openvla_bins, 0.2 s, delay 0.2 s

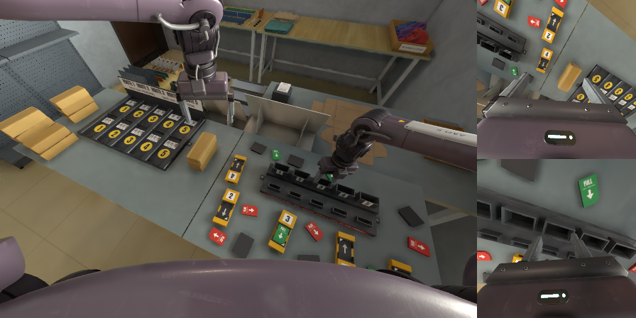R 345 79 676, -1 59 81, 100 2 -1, 58. L -82 -117 482, 0 59 81, -100 0 0, 110. Base. Head 0 54. Camera 1551, 0 -58 -81

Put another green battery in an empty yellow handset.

153 119 152 128 118 115 134 128 128 128 128 128 128 255 128 128 128 128 128
